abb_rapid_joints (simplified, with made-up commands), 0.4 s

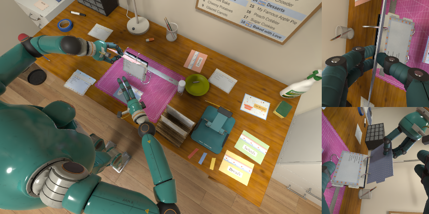R joints 24 80 -34 131 -25 9 101, 396 -125 283, 45 88 -15, 17 8 98, 120, tips 0 -69 145, 12 68 146, -12 68 146. L joints 71 37 -46 112 43 -88 75, 536 20 293, 64 -26 -72, -76 -10 -64, 0, tips 0 9 145, 12 -5 147, -12 -7 146. Torso joints 484. Base. Camera 218 -458 948, 28 20 -94, 55 -83 -1
T_ROB_R: MoveAbsJ [24.0,80.1,-34.4,131.0,-25.4,9.3,101.3], v10, fine, tool0;
T_ROB_R: g_MoveTo 120.3;
T_ROB_R: Set_thumb [0.0,-69.4,145.3];
T_ROB_R: Set_index [11.5,68.2,146.4];
T_ROB_R: Set_middle [-11.5,67.8,146.4];
T_ROB_L: MoveAbsJ [71.2,37.2,-45.5,112.4,42.7,-87.7,74.8], v10, fine, tool0;
T_ROB_L: g_MoveTo 0.0;
T_ROB_L: Set_thumb [0.0,9.4,145.2];
T_ROB_L: Set_index [11.5,-5.1,146.5];
T_ROB_L: Set_middle [-11.5,-6.9,146.5];
Set_torso [484.3];
Set_base [0.0,0.0,0.0];

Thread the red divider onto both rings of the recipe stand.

T_ROB_R: g_MoveTo 120.4;
T_ROB_R: Set_thumb [0.0,-69.3,145.3];
T_ROB_R: Set_index [11.5,67.3,146.7];
T_ROB_R: Set_middle [-11.5,68.2,146.3];
T_ROB_L: MoveAbsJ [61.6,37.9,-55.2,124.1,14.0,-83.4,82.2], v150, fine, tool0;
T_ROB_L: g_MoveTo 20.0;
T_ROB_L: Set_thumb [0.0,22.9,145.2];
T_ROB_L: Set_index [11.5,-20.5,146.5];
T_ROB_L: Set_middle [-11.5,-20.2,146.4];
